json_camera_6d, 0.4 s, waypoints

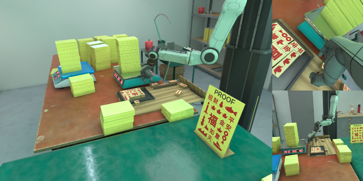R 86 -61 1431, 18 92 36, -47 -24 85, 42, tips 19 14 143, 19 98 144, 8 52 89, -13 48 79. Base. Camera 1439, -4 -90 -44
{"arm": {"position": [0.086, -0.061, 1.431], "rotation": [-0.867, 0.317, -0.384, -0.465, -0.240, 0.852], "gripper": 0.042, "thumb": [0.019, 0.014, 0.143], "index": [0.019, 0.098, 0.144], "middle": [0.008, 0.052, 0.089], "ring": [-0.013, 0.048, 0.079]}, "base": [0.000, 0.000, 0.000]}

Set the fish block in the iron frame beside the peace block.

{"arm": {"position": [0.102, -0.071, 1.450], "rotation": [-0.552, 0.488, -0.677, -0.813, -0.134, 0.566], "gripper": 0.042, "thumb": [0.019, 0.014, 0.143], "index": [0.019, 0.098, 0.144], "middle": [0.008, 0.052, 0.089], "ring": [-0.013, 0.048, 0.079]}, "base": [0.000, 0.000, 0.000]}
